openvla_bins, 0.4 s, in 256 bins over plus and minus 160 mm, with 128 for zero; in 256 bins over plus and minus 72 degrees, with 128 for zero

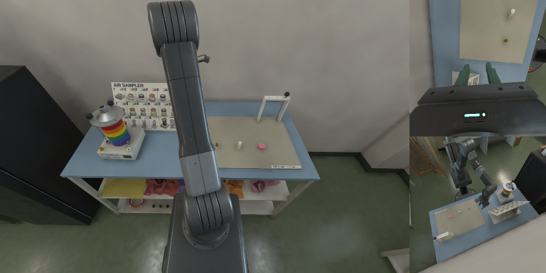R -37 -246 871, 26 60 76, 15 75 -64, 38. Base. Head 1 49. Camera 1571, 0 -65 -76

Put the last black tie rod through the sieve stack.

204 123 140 129 122 113 88 128 128 128 128 128
